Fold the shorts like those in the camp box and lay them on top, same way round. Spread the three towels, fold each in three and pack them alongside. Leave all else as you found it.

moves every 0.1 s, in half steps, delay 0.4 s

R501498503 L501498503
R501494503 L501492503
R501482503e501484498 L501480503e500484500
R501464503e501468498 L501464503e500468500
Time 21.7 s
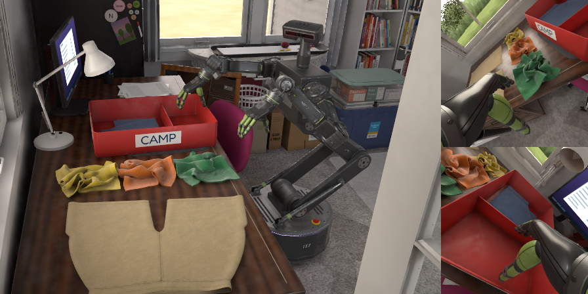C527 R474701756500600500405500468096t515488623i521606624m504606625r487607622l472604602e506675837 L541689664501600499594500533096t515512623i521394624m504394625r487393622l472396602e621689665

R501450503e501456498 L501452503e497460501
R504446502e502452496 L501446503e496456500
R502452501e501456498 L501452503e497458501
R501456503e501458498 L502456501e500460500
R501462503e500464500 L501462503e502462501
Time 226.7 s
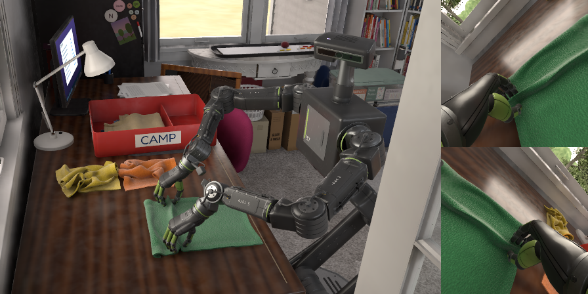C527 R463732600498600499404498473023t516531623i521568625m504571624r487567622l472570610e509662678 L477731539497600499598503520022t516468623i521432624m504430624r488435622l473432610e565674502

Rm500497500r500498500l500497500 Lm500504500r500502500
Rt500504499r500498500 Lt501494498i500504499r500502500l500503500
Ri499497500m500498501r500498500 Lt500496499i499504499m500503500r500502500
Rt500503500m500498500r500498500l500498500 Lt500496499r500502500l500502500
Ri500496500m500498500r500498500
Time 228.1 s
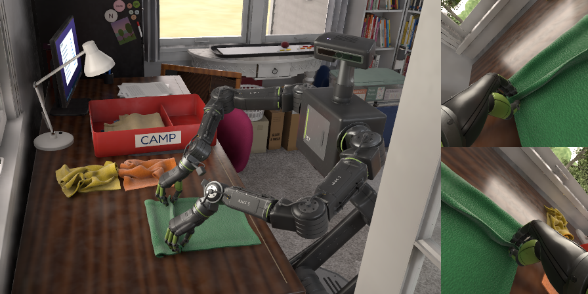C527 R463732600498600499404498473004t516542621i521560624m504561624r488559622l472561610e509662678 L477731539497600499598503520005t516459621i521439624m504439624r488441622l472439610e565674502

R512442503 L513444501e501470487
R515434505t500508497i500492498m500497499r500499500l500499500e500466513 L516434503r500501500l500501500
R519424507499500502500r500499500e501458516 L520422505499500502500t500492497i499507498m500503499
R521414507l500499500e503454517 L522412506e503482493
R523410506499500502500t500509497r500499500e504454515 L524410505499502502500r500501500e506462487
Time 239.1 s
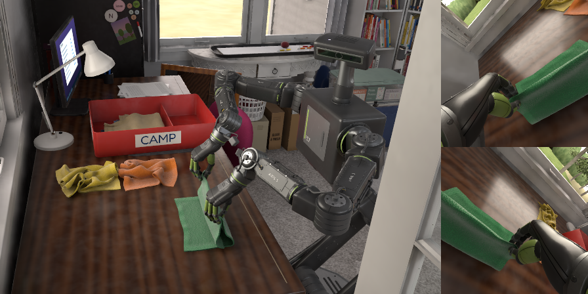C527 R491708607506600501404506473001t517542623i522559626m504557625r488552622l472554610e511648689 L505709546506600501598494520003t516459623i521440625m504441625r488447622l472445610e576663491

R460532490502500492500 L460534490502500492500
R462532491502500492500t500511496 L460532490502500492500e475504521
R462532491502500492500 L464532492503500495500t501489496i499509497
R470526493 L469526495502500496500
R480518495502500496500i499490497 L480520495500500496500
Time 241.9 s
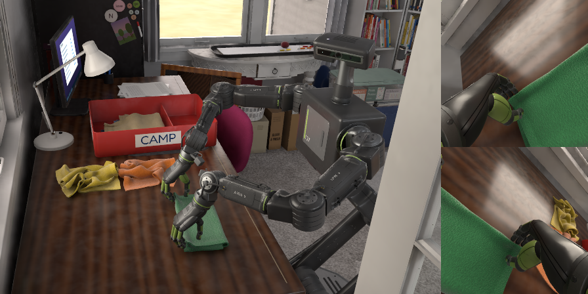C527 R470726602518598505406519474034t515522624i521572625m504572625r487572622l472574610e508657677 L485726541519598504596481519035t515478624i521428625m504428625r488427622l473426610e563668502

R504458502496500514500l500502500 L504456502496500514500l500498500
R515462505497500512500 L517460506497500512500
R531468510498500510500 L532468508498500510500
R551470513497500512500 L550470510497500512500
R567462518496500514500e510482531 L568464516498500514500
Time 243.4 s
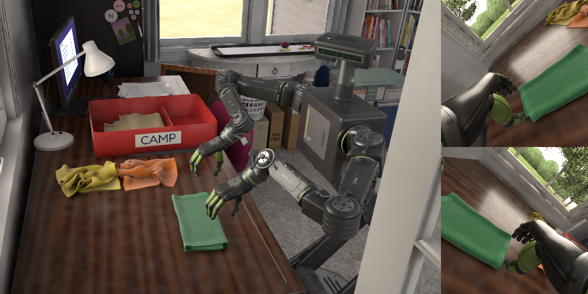C527 R494704608487599496405486473055t515511624i521581625m504582625r487582622l473584609e512648691 L509704547486599497597514520054t515488624i521419625m504418625r488418622l473416609e581664489

R508542488501496503500e492522483 L502542510498504504500
R509552486501496503500e492526479 L501552512498504504500e499514502
R509558485498496504500e494534480 L500558513501504503500e502534505
R508556484498496504500e496538480 L500556513501504503500e503542508
R506544487499496502500e496530485 L503546512499504502500e501530507
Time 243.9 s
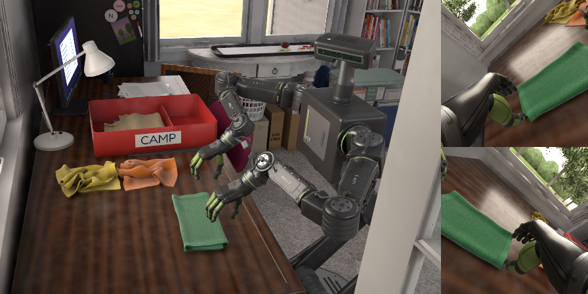C527 R495708607486599496405486472054t515512624i521581625m504582625r487582622l473584609e511650691 L509708548486599497597515519054t515488624i521419625m504418625r488418622l473416609e581664489

R506532492e499522488 L502532510
R503516497499498502500e500512496 L502516505499502502500
R503504499
hold
hold
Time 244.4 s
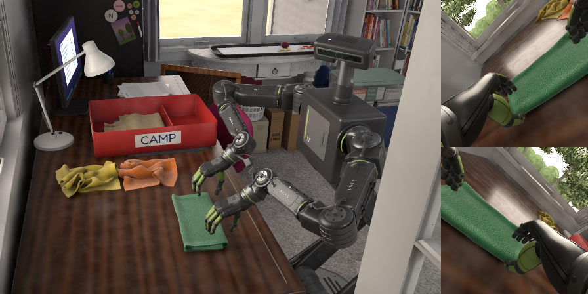C527 R496723602484599495406483469054t515512624i521581625m504582625r487582622l473584609e510659685 L509723551484599497597517515055t515488624i521419625m504418625r488418622l473417609e581673491

R502508501 L500508500
R502518501 L500518500
R502522501 L502522501
R502522501 L504522502
R502522501 L502522501
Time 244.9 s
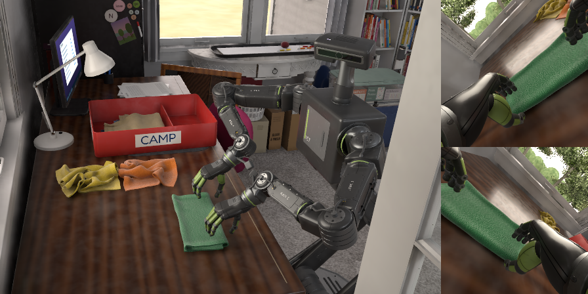C527 R496725602483598495407482468054t515512624i521581625m504582625r487582622l473584609e510660684 L509725551483598497597517514055t515488624i521419625m504418625r488418622l473417609e581674491

R501520503 L502520501
R501510503 L502512501
R501508503t501500500
Lt501500501
Rm500499500 Lm501501500
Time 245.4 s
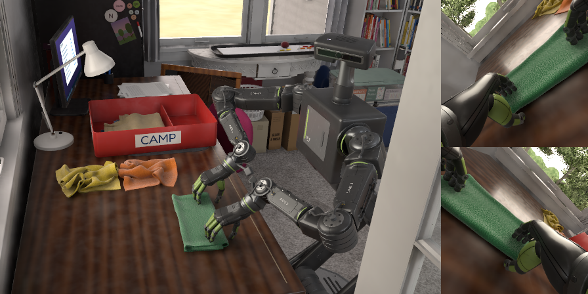C527 R497730602483598495407482468054t514512624i521581625m504582625r487582622l473584609e510664684 L509730551483598497597518514055t514488624i521419625m504418625r488418622l473417609e582676491

Rt501504501i500495500m500495500r500495500l500495500 Lt501495501i500505500m501505500r500505500l500505500
Lm500505500
Rt501501500i500499500m500499500r500495500l500494500 Lt501499500i500501500m499500500r500506500l500505500
Rt501506500i500498500m500499500r500496500l500496500 Lt501493500i500502500m499500500r500504500l500503500
Rt501513498i500495499m500498499l500497500 Lt502486499i500505500m500502500r500504500l500503500
Rt502520497i500491499m500496499l500498500 Lt502479497i500509499m501505499
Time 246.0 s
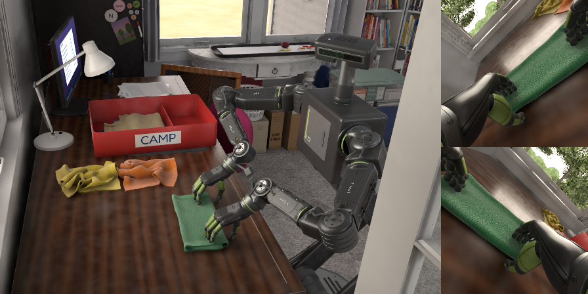C527 R497730602484598494407483468053t514513624i521581625m504581625r487581622l473583609e510664684 L509730551483599497597517514053t514487624i521419625m504419625r488419622l472418609e582677492

Rt502519497i500490499m500495500r500497500l500498500 Lt502480496i500510498m501506499r500503500l500502500
Rt500492501i500502501m500500501r500502500l500502500 Lt500507501i500499500m500500501r500497500l500497500
Rt499484503r500504500l500503500 L504504502t499516502i500496501
Rt499485502i500506501m500502501 Lt499519502i500495501r500494500
Rt499491501r500503499 Lt499516502i500496501m500498501
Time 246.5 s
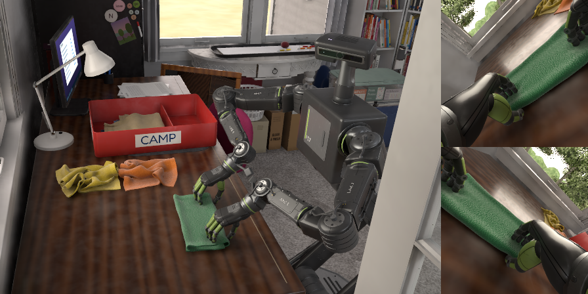C527 R497731602483598494407483468032t516528622i521574625m504576624r487574622l473576609e510664684 L509731551483599497597517514032t516472623i521426625m504424624r488426622l472424609e582677492

Rt499493501i500503500r500501500 Lt499514501i500497500r500499500
Rt499499501i500496500m500495500r500495500l500495500 Lt499504501i500504500m500504500r500505500l500505500
Rt500505500m500498500r500493500l500494500 Lt500495499i500504499m500503499r500508500l500507500
Rt500512498i500492499m500497499r500493500l500494500 Lt501487498i500508499m500504499
Rt501519495i500489497m500495498r500495500l500496500 Lt501481496i500509498m500505498
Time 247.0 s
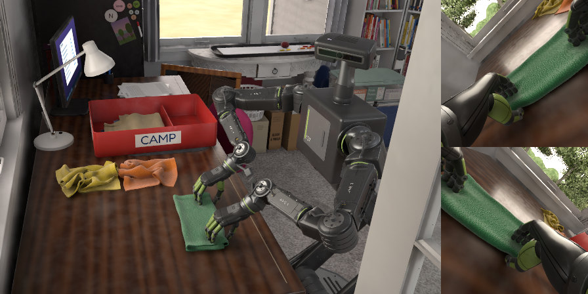C527 R497731602483598494407482468040t516521624i521576626m504577625r487577622l472579609e510664684 L508731551482598497597518514040t515479623i521424625m504424626r488422622l472421609e582677492

Rt501517496m500494499r500496500l500497500 Lr500502500
Rt501508499i499493499r500496500l500497500 Lt501489498i500508499m500505500r500503500l500502500
Rt500499501i500497500r500497500l500497500 Lt500496500m500504500r500503500l500503500
Rt499495502r500496500l500496500 Lt500501501i500504500r500504500l500504500
Rt499497501i500497500m500498500r500496500l500496500 Lt500500501i499505500m500504500r500504500l500504500
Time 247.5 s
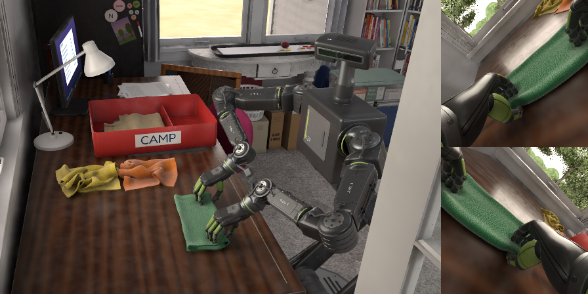C527 R496731602483598494407482468021t516534622i521569624m504572624r487570622l472572609e510664684 L508731551482598497597518514023t516467622i521430624m504428624r488430622l472428609e582677492

Rt500505499i500494499m500496500 Lt500494498i499508498m500505499r500504500l500504500
Rt501509497i499493499m500495500 Lt500492497m500506499
Rt501510497i499493498m500495499r500498500l500498500 Lt500491497i500508498r500503500l500502500
R503504503i500493498m500496499r500497500l500498500
Rm500496499l500498500 Ll500501500
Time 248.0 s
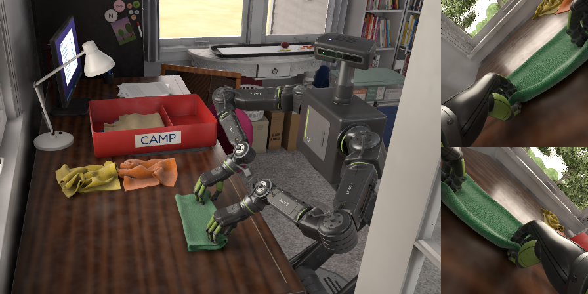C527 R496731602483598494407482468017t516535622i521566624m504569624r487565622l472566609e510664684 L508731551482598497597518514017t516464622i521433625m504431624r488434622l472433609e582677492

Rt501506498 Li500507498m500505499r500502500l500502500
Ri499493499l500499500 Lt501493498
Rt500507498r500499500 Li500507499
Rm500496500r500498500l500499500
Rt501508497i500492498l500498500 Lr500502500
Rm500495499r500497500 Lt501492497i500507498m500505499l500501500
Rt501509497 Li500508498
hold
